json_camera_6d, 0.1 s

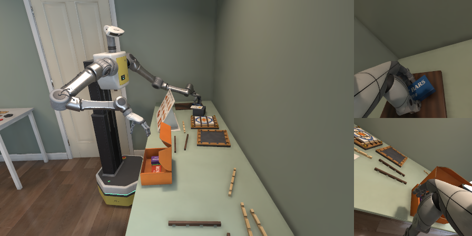R -246 97 1302, 2 92 39, 97 8 -24, 104, tips 9 -10 133, 25 113 134, 7 113 136, -12 114 131. L 228 -153 2183, 2 92 39, -78 26 -56, 45, tips 14 -20 134, 25 -81 135, 6 -81 135, -11 -81 132. Base. Camera 1524, -2 -92 -39
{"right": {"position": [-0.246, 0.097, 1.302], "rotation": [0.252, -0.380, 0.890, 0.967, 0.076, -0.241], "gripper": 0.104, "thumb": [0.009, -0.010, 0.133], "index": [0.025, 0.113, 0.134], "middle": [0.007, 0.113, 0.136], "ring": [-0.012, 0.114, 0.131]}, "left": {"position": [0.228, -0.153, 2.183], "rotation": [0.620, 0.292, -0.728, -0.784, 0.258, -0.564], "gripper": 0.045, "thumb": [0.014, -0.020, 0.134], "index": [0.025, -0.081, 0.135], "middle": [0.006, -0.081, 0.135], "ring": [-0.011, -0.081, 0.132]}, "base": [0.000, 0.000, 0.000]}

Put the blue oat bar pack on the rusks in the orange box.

{"right": {"position": [-0.245, 0.097, 1.302], "rotation": [0.252, -0.381, 0.890, 0.967, 0.076, -0.241], "gripper": 0.104, "thumb": [0.009, -0.009, 0.133], "index": [0.025, 0.113, 0.134], "middle": [0.007, 0.113, 0.136], "ring": [-0.012, 0.114, 0.131]}, "left": {"position": [0.228, -0.155, 2.182], "rotation": [0.620, 0.292, -0.728, -0.784, 0.258, -0.564], "gripper": 0.030, "thumb": [0.014, -0.032, 0.132], "index": [0.024, -0.073, 0.134], "middle": [0.006, -0.077, 0.135], "ring": [-0.011, -0.078, 0.131]}, "base": [0.000, 0.000, 0.000]}
